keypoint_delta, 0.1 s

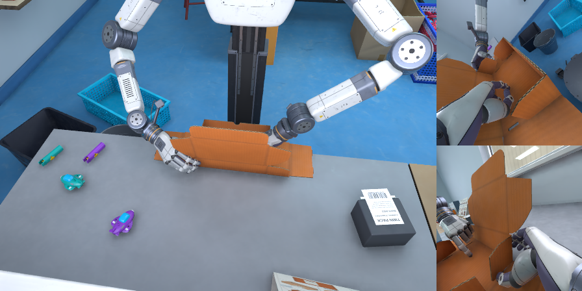R -91 812 699, 83 56 4, 18 -21 -96, 65, tips 15 7 124, 21 88 125, 4 87 125, -12 86 121, -27 86 110. L 124 837 699, -6 98 -17, 99 3 -15, 0, tips 33 -78 95, 29 -110 121, 5 -40 64, -10 -38 58, -22 -38 54. Base. Camera 1608, -1 74 68, 100 1 0

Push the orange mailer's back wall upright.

R503506516510495464497491498t501516500i500493501m500497500r500497500l499500500 L499507501507499499507500500i501504501m500500500r500500500l500500500 B500500500
